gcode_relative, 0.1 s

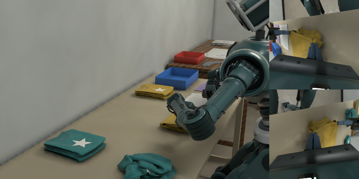R 242 -89 59, -7 70 -72, 4 72 70, 2. L 264 114 57, -20 -67 -72, 11 72 -69, 2. Base. Camera -110 1513 676, 41 -86 -30, -90 -43 0

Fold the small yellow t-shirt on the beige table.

T1 G91 G1 X-1.8 Y0.6 Z-4.6 A-0.8 B0.3 C-0.3 S0.5
T2 G91 G1 X-1.6 Y-0.4 Z-4.0 A1.1 B0.2 C0.4 S0.3
